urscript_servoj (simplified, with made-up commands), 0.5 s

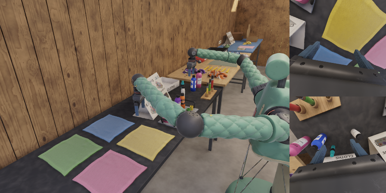R joints -27 104 43 105 106 -101 43, 632 -593 218, 0 0 -100, 31 95 0, 77. L joints 106 35 -93 82 102 -97 48, 888 175 183, 0 0 -100, 0 100 0, 110. Torso joints 452. Base. Camera 464 1257 774, 31 -87 -39, -95 -32 -5
right: servoj([-0.4626, 1.8110, 0.7420, 1.8373, 1.8477, -1.7556, 0.7477])
right: rq_move(76)
left: servoj([1.8471, 0.6041, -1.6293, 1.4315, 1.7783, -1.6951, 0.8344])
left: rq_move(0)
set_torso([0.452])
set_base([0.000, 0.000, 0.0000])

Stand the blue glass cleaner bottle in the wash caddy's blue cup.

right: servoj([-0.4362, 1.6921, 0.7375, 1.7299, 1.7228, -1.8389, 0.5645])
left: servoj([1.8466, 0.6041, -1.6295, 1.4304, 1.7782, -1.6950, 0.8333])
